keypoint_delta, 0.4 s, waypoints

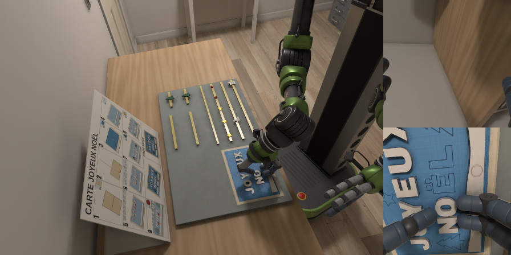R 144 753 436, -3 100 0, 99 3 16, 20, tips 0 -19 130, 12 18 131, -12 18 131. L 285 633 265, -85 34 -40, 31 94 15, 126, tips 0 75 145, 12 -74 147, -12 -74 147. Base. Camera 776, -7 76 65, 100 9 0

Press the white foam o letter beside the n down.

R490500497534504507525495506t500500500i500501500m500501500 L500500500t500500500 B500499500
